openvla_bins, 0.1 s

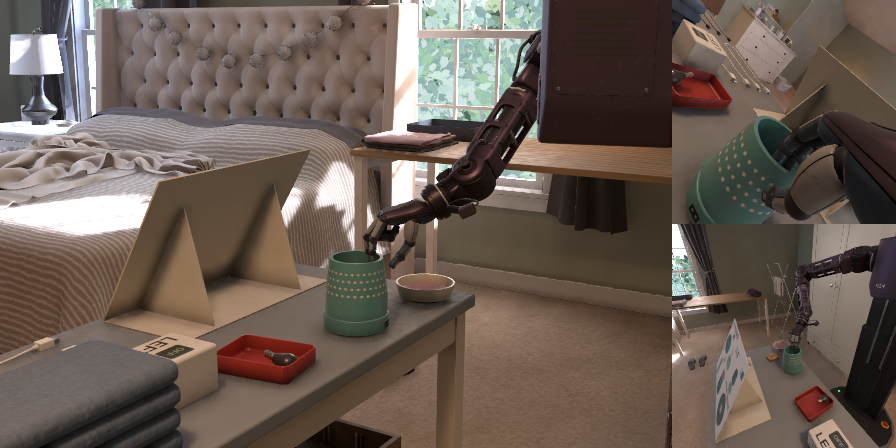R 81 58 1526, -33 93 18, -94 -31 -10, 20, tips 13 23 104, 20 56 105, 5 56 105, -9 34 53, -18 33 47. Base. Camera 516, -1 -98 -22

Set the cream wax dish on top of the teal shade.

135 125 135 130 136 134 64 128 128 128 128 128 128 128 128 128 128 128 129 128 128 128 128 128 128
